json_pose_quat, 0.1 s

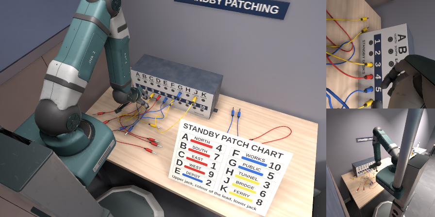R 463 -34 168, 28 -46 -85, 84 55 -2, 14, tips 17 26 106, 17 67 107, 6 44 74. Base. Camera -154 -431 963, 58 30 -76, 41 -91 -5
{"arm": {"position": [0.463, -0.034, 0.168], "rotation": [0.240, 0.453, 0.847, -0.141], "gripper": 0.014, "thumb": [0.017, 0.026, 0.106], "index": [0.017, 0.067, 0.107], "middle": [0.006, 0.044, 0.074]}, "base": [0.000, 0.000, 0.000]}

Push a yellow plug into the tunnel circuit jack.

{"arm": {"position": [0.448, 0.015, 0.161], "rotation": [0.123, 0.475, 0.861, -0.132], "gripper": 0.015, "index": [0.017, 0.068, 0.107]}}
